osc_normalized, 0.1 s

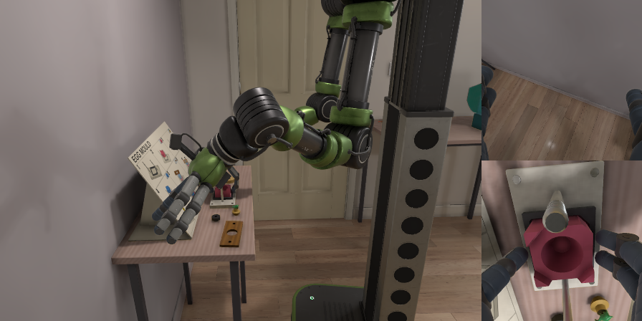R 504 -22 845, -3 -1 -100, -99 -16 3, 67, tips 0 -43 146, 12 41 147, -12 41 147. L 456 611 1085, 56 56 -61, 48 -82 -30, 126, tips 0 75 145, 12 -74 147, -12 -74 147. Camera 243 1057 1362, 16 -92 -35, -99 -16 -4

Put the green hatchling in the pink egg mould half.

[0.000, 0.001, 0.048, 0.000, 0.000, 0.000, -0.07, 0.000, 0.000, 0.000, 0.000, 0.000, 0.000, 0.000, 0.000, 0.000, 0.000, 0.000, 0.000, 0.000, 0.000, 0.000, -1.00, 0.000, 0.000, 0.000, 0.000, 0.000, 0.000, 0.000, 0.000, 0.000]
